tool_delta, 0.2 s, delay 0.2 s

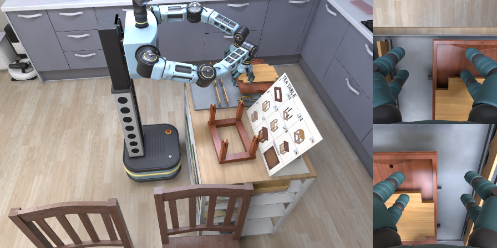R 320 994 1202, -2 100 0, -100 -2 -10, 79, tips 19 -48 131, 19 48 131, -19 48 131, -19 -48 131. L 298 993 1431, -5 95 30, 99 3 10, 80, tips 19 48 131, 19 -48 131, -19 -48 131, -19 48 131. Base. Camera 1076, 0 75 66, 100 0 0

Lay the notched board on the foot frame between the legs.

R501500513500500500501t500500500i500500500m500500500r500500500 L493500512499501500501t500500500i500500500m500500500r500500500
